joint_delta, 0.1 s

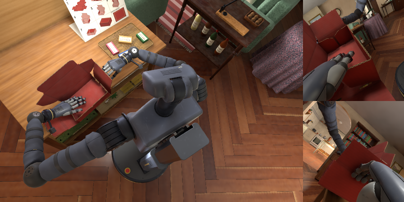R joints 44 28 -56 92 125 -55 -75, 441 63 897, -14 69 -71, -14 69 71, 65, tips 15 6 125, 21 87 125, 4 86 125, -13 88 121, -27 90 109. L joints 5 76 -29 96 135 -63 -91, 373 332 791, -6 -34 -94, -22 92 -32, 29, tips 57 -104 74, 27 -143 97, 5 -153 102, -18 -145 97, -39 -120 89. Torso joints 644. Base. Camera -81 271 1917, 24 -32 -91, -52 -84 16

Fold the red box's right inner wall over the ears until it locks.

R495463483487473524503501t500499500i500501500m500502500r500500500l500501500 L498494496496494501495501t500501500i500500500r501501500l499497495 B500500500
